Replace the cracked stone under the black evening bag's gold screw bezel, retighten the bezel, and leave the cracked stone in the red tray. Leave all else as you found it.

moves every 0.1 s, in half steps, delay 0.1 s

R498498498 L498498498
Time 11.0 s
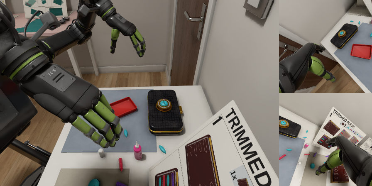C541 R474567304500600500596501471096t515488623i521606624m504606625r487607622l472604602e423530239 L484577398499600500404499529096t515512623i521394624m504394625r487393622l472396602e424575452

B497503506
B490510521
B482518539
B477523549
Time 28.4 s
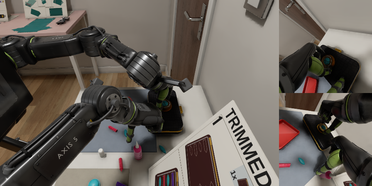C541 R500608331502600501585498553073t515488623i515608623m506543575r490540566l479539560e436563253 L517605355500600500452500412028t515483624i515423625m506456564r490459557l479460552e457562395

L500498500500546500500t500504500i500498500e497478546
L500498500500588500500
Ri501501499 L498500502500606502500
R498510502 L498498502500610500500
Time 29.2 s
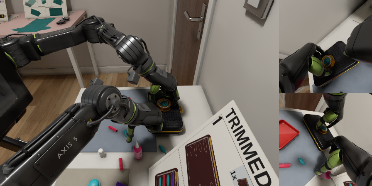C541 R500608331502600501585498553073t515488623i515608623m506543575r490540566l479539560e436563253 L516605355499600501402499518033t515487624i515421625m506456565r490459558l478460553e452562423

L502496500498592498500m500500503r500501502
L502498500498588500500l500500501
Ri501502499 L502498500498584500500l500500501
L500500500500578500500t500499500m500500503r500500502l500500502
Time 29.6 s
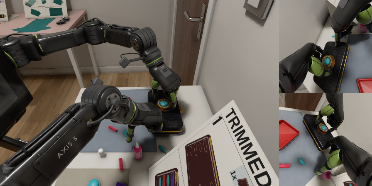C541 R500608331502600501585498553073t515488623i515608623m506543575r490540566l479539560e436563253 L517605355500600500435500576034t515487624i515421625m506456567r491460560l479461554e450567429

L498498500500570500500t500495500i500505500m500500507r500500506l500500506
L498498498500542500500
L498500500500506498500t500495500
Re503504506 L498498500500464500500e489488525
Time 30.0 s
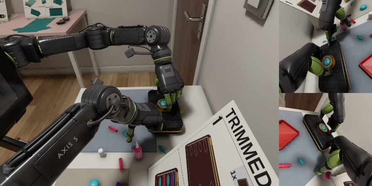C541 R500608331502600501585498553073t515488623i515607623m506543575r490540566l479539560e436563253 L517605355500600500469500595030t515485624i514423626m506457574r491460566l478461559e453570422

L500498502500432500500t501492499i502508499m500500498r500500498l501500498
L500498502500418500500t502488498i502512498m500500497r500500497
L498500500500416500500m500500497l501500497
L498498500500414500500t501489499i500513498m500500497r500500497l501500497
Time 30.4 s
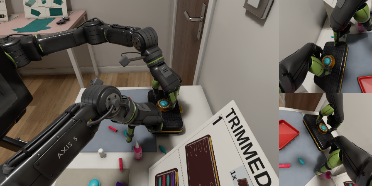C541 R500608331502600501585498553073t515488623i515608623m506543575r490540566l479539560e436563253 L517605355500600500428500569028t515483624i516424625m506456572r491460564l479461558e450567428

L498498500500410500500m500500497r500500497
L498498498498404500500m500500497l500500498
L498498498498396500500m500500497r499500497l500500498
L498500500500394502500
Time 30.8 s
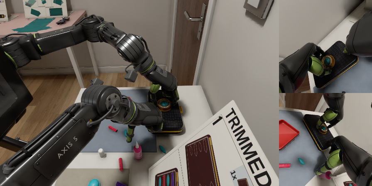C541 R500608331502600501585498553073t515488623i515608623m506543575r490540566l479539560e436563253 L517605355500600500400500506028t514483624i515424625m506456568r491460561l479461555e451562425

L498500500500390502500t502489498m500500497r500499497l500499498
L498500500500388502500e520492396
L496500498502398502500m500500497r500499498l500499498
L496498498502416502500
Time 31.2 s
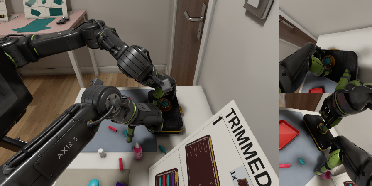C541 R500608331502600501585498553073t515488623i515608623m506543575r490540566l479539560e436563253 L517605355500600499427500431028t515483624i514424625m507456565r491459558l479460553e456560406

L496500498500444500500t501494499i501506499m500500499e501496438
L496500500t500501500i500501500m500500501r500500501l500500501
Lt500503500i500498500
Lt500504500i500498500
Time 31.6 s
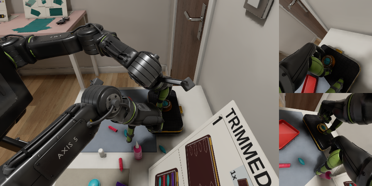C541 R500608331502600501585498553073t515488623i515608623m506543575r490540566l479539560e436563253 L517605355501600500454501411030t515484624i515423625m507456564r490459557l478459552e457559393

Lm500500501
Lt500501500
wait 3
L500500502
hold
hold
Lm500500503r500500502l500500502
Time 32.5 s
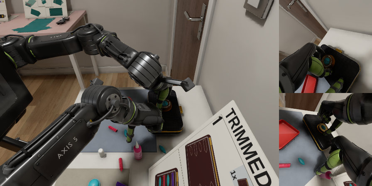C541 R500608331502600501585498553073t515488623i515608623m506543575r490540566l479539560e436563253 L517605355500600500454500411033t515487624i515421625m506456565r490459558l478459553e457559393

Lm500500505
L500498502m500500506r500499504l501502503
L500498502500504500500t500499500m500500505r500500504l501502503
L500498502500516500500m500500504l500501504
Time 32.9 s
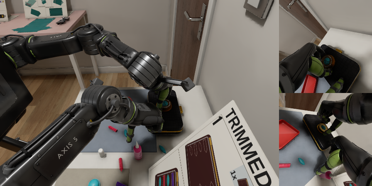C541 R500608331502600501585498553073t515488623i515608623m506543575r490540566l479539560e436563253 L517606355500600500454500411033t515487624i515421625m506456571r490459561l479460556e457559393

L500496502500552500500
L502496502500588500500r500500502l500500502
L500498502500606500500e484496605
L498500502500610500500r500500502
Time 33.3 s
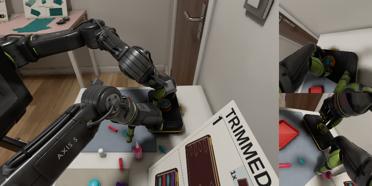C541 R500608331502600501585498553073t515488623i515608623m506543575r490540566l479539560e436563253 L517605355500600500418500443033t515486624i515421625m506456574r490459564l478461559e456559404

Ri501502499 L498498502500610500500
L500496500498608500500e475514578
L502498500498602500500
L500498500498594498500e486514539
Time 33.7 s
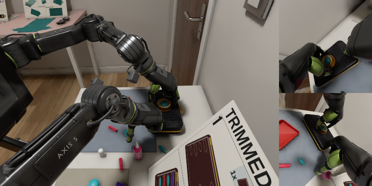C541 R500608331502600501585498553073t515488623i515608623m506543575r490540566l479539560e436564253 L517605355499600501402499521033t515486624i515421625m506456574r490459566l479461559e452561424

L500498500498588498500
L502496500498586500500
L500500500498584500500
L500500498498578500500
